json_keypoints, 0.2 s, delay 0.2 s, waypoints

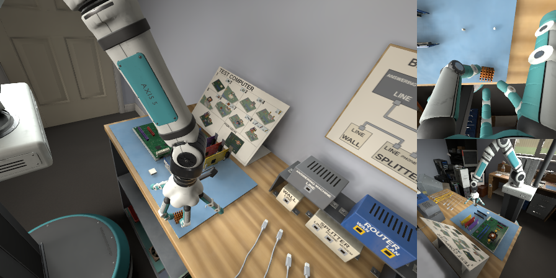R 404 -319 51, 0 0 -100, -83 -56 0, 45, tips 0 -30 147, 113 -36 129, 18 25 147, -18 24 147, -109 -35 133. Base. Camera 206 -556 581, 57 54 -62, 77 -62 17
{"arm": {"points": [403.9, -319.0, 170.5, 430.6, -301.1, 50.4, 376.8, -337.4, 50.6], "thumb": [0.0, -30.3, 146.8], "index": [112.9, -36.4, 129.2], "middle": [17.9, 25.1, 146.8], "ring": [-17.9, 24.3, 146.7], "little": [-108.9, -35.0, 132.9]}, "base": [0.0, 0.0, 0.000]}

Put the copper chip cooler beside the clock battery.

{"arm": {"points": [404.2, -316.7, 167.9, 431.1, -298.6, 47.8, 376.7, -335.4, 48.1], "thumb": [0.0, -30.0, 146.8], "index": [113.1, -36.4, 129.0], "middle": [18.1, 25.2, 146.9], "ring": [-18.4, 24.9, 146.7], "little": [-112.7, -36.2, 129.1]}, "base": [-0.2, 0.0, 0.000]}
